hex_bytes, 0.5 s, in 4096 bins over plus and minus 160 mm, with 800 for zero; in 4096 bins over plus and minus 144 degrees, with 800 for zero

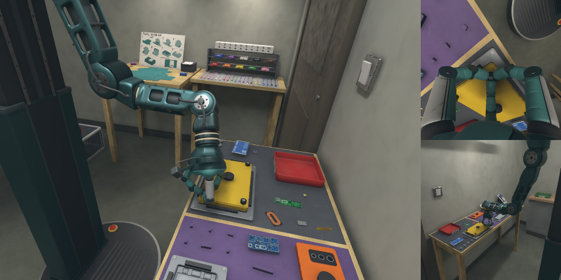R 11 434 480, -1 100 1, -20 -1 98, 11, tips 0 -13 135, 12 7 136, -12 7 136. Base. Camera 1305, 3 48 88, 100 -6 0

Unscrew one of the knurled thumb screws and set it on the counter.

7F87FE7F18008035F6FFF800800800800800800800800800800800800
